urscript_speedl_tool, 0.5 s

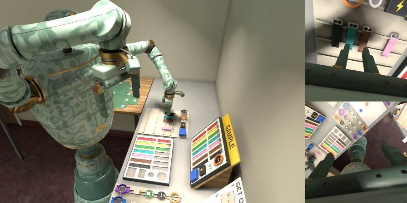R -89 302 458, 3 100 -2, -64 1 -77, 110. L 105 806 1106, 0 100 0, -16 0 -99, 31. Base. Camera 885, 0 55 84, 100 1 0

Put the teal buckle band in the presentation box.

speedl(in_tool([0.000, 0.000, 0.000, 0.00, 0.00, 0.00]), a=5) # right
rq_move(0) # right
speedl(in_tool([0.000, -0.030, 0.056, 0.01, 0.00, 0.02]), a=5) # left
rq_move(184) # left
set_base([0.000, 0.000, 0.000])
